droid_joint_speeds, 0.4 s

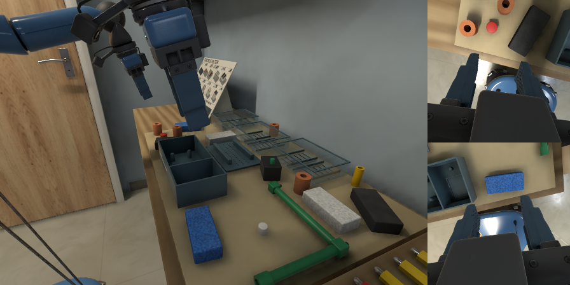R joints -13 10 101 -3 -98 12, 525 -126 256, 23 0 -97, 0 -100 0, 54. L joints 17 -2 104 1 -86 -9, 466 330 199, 27 7 -96, 14 -99 -3, 50. Torso joints 832. Base. Camera 465 -421 347, 27 87 -42, 95 -30 -2

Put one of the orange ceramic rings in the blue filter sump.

[-0.05, -0.03, 0.04, -0.03, 0.02, 0.04, 0.55, 0.32, 0.38, -1.05, 0.03, 0.52, 0.04, 0.47, 0.000, 0.000, 0.000, 0.000]
